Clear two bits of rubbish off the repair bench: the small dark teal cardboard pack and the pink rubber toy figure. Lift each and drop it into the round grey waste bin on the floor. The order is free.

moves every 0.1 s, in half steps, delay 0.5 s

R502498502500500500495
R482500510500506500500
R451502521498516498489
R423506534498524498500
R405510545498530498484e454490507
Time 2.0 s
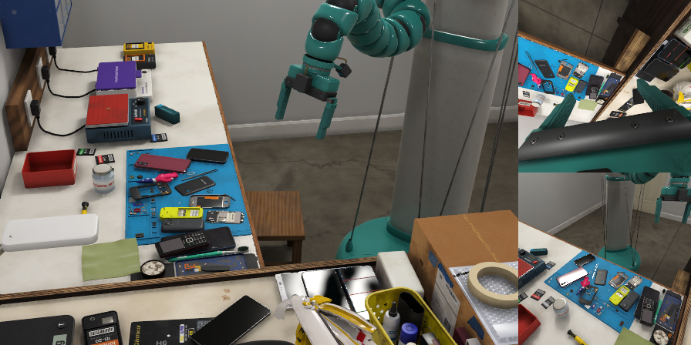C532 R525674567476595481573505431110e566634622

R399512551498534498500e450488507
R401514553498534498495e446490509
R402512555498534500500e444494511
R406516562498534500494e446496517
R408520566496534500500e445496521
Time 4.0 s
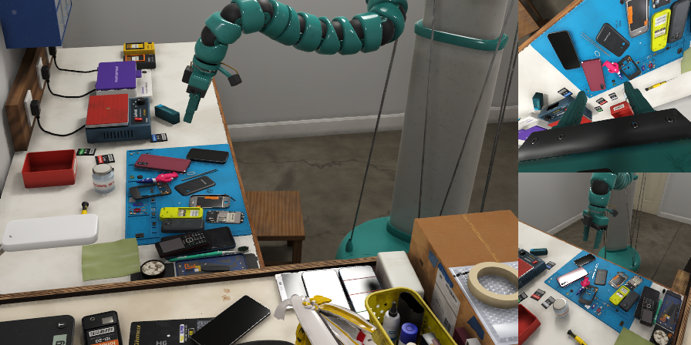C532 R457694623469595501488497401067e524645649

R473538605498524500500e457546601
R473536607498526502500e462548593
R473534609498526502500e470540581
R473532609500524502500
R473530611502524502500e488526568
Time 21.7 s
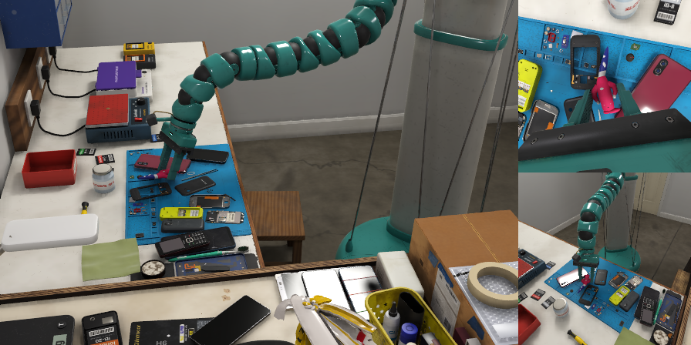C532 R442731614468592477443500582044e512668657

R608490509502482496500e512504568
R612498509500482496500
R616508509502482496500
R614518511502482496500
R608524509500482496500e523540531
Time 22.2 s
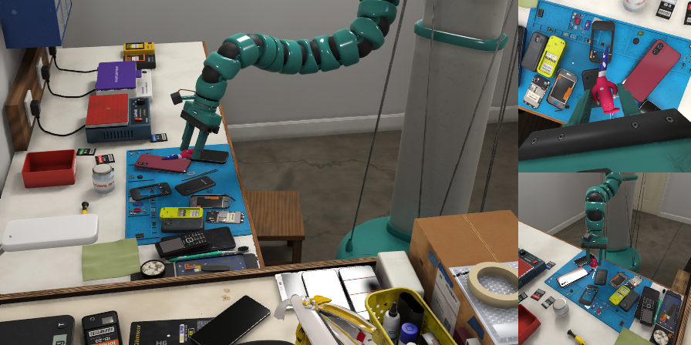C532 R459719615469592476435498576044e516671671

R606534511500484496500
R602542509500486496500
R600552509502486498500
R596562511502488498500
R592566510500490498500
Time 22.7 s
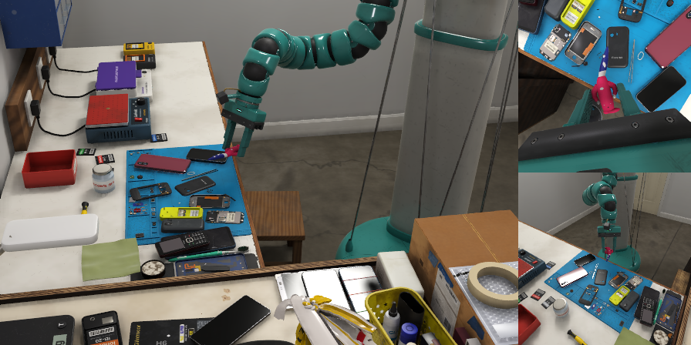C532 R491721618474593472423497564044e522676688

R588574510500490498500
R582576508498490498500
R576580510500492498500
R572584508500494498500
R568586508500494500500
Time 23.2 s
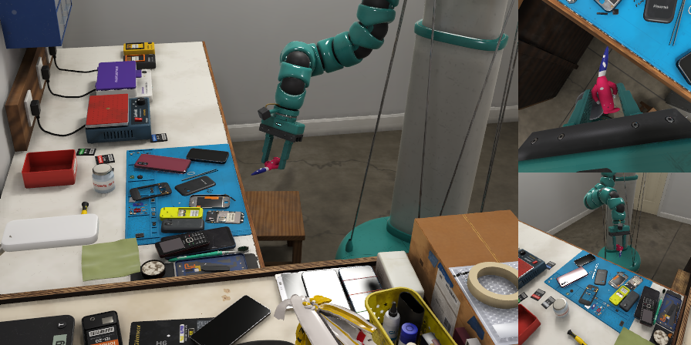C532 R515732621478593470416498555044e530685693

R566590510498494500500
R562590510498496500500
R560592510500496498500
R558592510500494498500
R556596509
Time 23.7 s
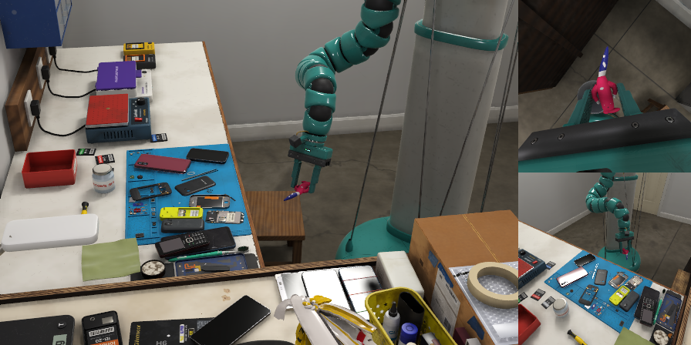C532 R537757623482594469412499548044e545701698

R554596509500496500500
R548596507500494500500e534548497
R546598507e534546497
R544600509498496498500
R540600509500494498500
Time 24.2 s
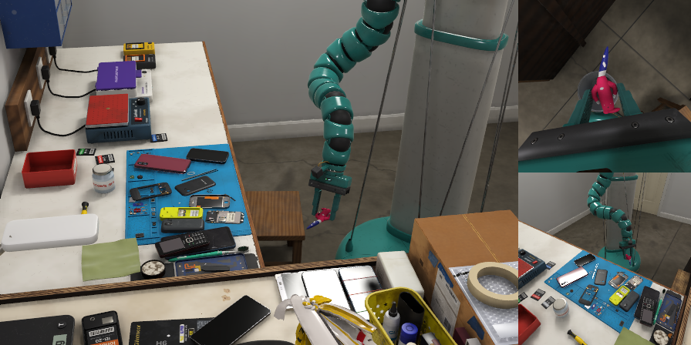C532 R553782626485594469410500544044e555715700

R536602509
R534600507500496500500
R528594509500496500500
R522586507500496500500
R518574506500496498500
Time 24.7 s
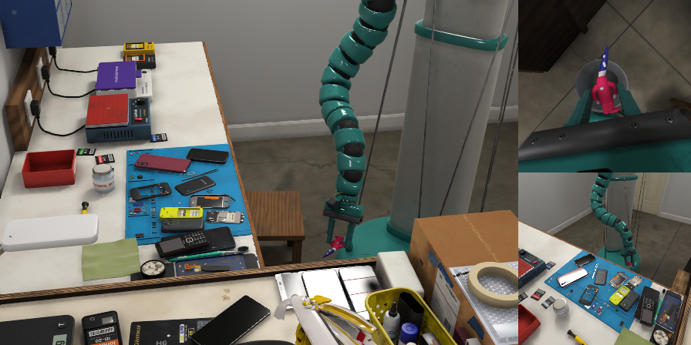C532 R564807628486594468409500540044e563725699

R512560504
R508536504
hold
hold
hold
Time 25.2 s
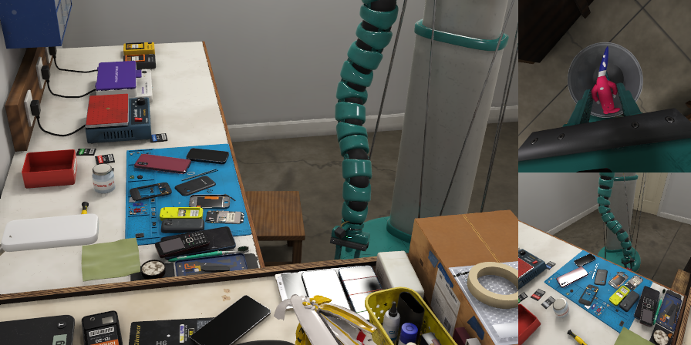C532 R571834630489594468407501536044e576736692

hold
R500500500
R500500500500500500522
hold
hold
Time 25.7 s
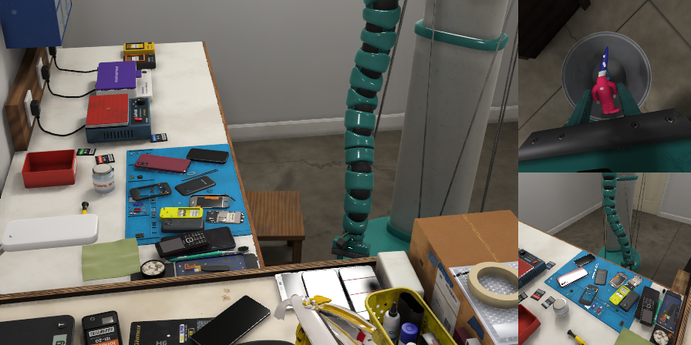C532 R573842631490594468406502535044e581738686

hold
hold
hold
R500490500500500502510
R500468500
R500444500500498500509
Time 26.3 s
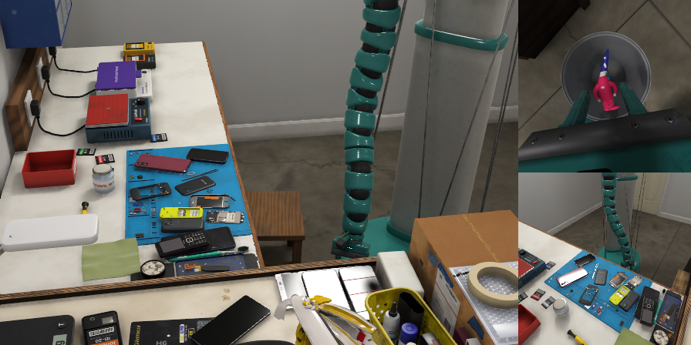C532 R572842631490594468406502535065e581738686

R502426496e459478543
R502420498e459472537
R504428496e469474527
R504444496e480480517
R504470498
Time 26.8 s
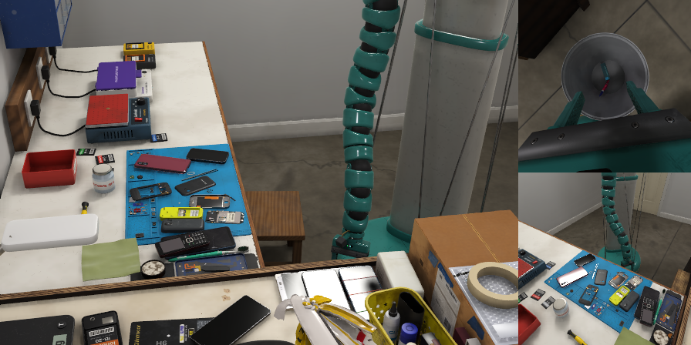C532 R572840631489594468407501536076e579738689

R502490498500500500504
hold
hold
hold
R502498500500500500497
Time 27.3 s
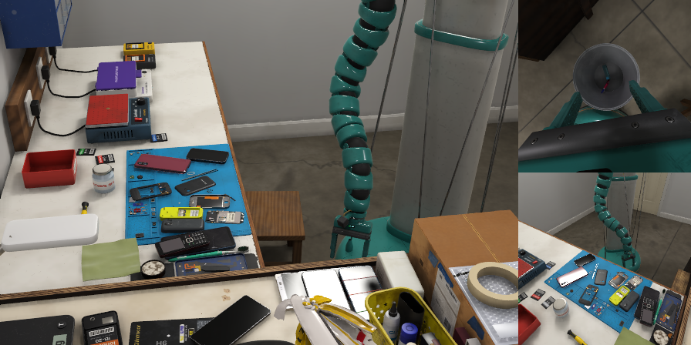C532 R572821631489594468406501535085e570732699

hold
hold
R500500500500500500507
hold
hold
hold
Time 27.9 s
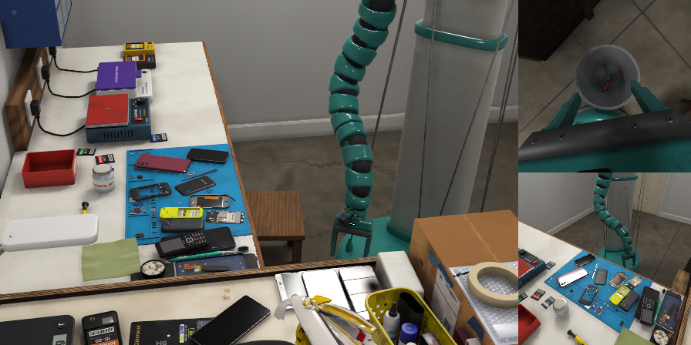C532 R573820631490594468406501535089e570731699

hold
hold
hold
hold
hold
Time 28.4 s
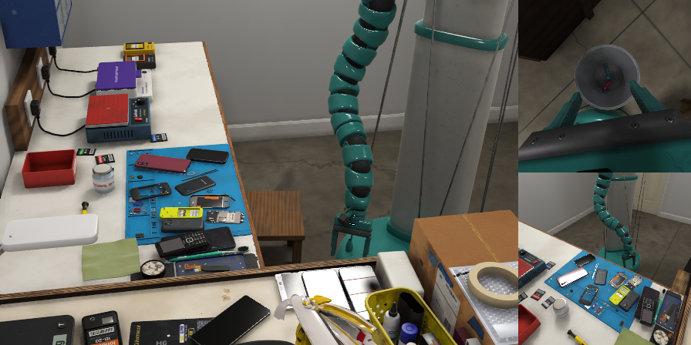C532 R572820631490594468406502535086e570731699

hold
hold
hold
hold
